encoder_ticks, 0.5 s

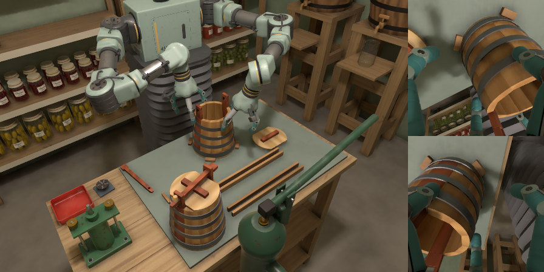R joints 79 29 -78 132 -138 117 81, 367 -67 162, 7 11 -99, -94 35 -3, 107, tips 0 -62 147, 52 30 147, -54 32 147. L joints 92 20 -99 80 -98 97 -53, 504 50 148, -26 -17 -95, 20 -97 12, 110, tips 0 63 147, 54 -31 147, -55 -31 147. Torso joints 380. Base. Camera 1245 -475 856, -67 35 -65, 49 87 -4
2949,2376,1155,3545,478,3384,2974,107,0,-62,147,52,30,147,-54,32,147,3098,2275,917,2955,935,3156,1450,110,0,63,147,54,-31,147,-55,-31,147,380,0,0,2048

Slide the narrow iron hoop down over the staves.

2942,2393,1157,3587,473,3389,2994,107,0,-63,147,54,31,147,-55,31,147,3098,2277,909,2922,939,3164,1411,110,0,63,147,55,-31,147,-58,-25,147,380,0,0,2048
